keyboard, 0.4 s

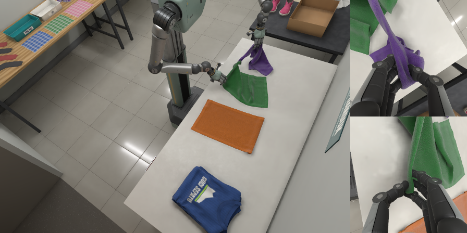R 175 1397 1165, 54 84 6, 73 -43 -53, 0, tips 0 -8 143, 23 12 151, 0 11 150, -23 -7 142. L 459 1289 1421, -3 100 -1, -12 1 99, 0, tips 0 4 141, 23 -23 154, 0 -13 151, -23 6 144. Base. Camera 2266, -12 84 53, 99 14 0

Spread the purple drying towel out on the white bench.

R> x1 L> d7 r4 w5
